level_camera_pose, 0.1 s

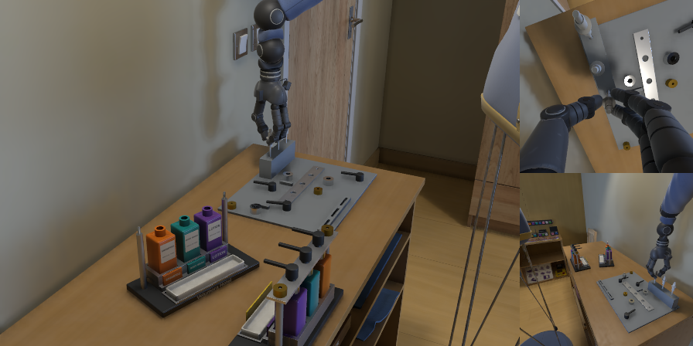R 34 705 1736, 0 100 1, 68 1 -73, 11, tips 0 -17 177, 15 16 178, -15 17 179. Base. Camera 841, 0 43 90, 100 -1 0
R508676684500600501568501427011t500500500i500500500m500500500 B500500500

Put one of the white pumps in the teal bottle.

R508674684500600501568501427000t500506498i500496499m500495498
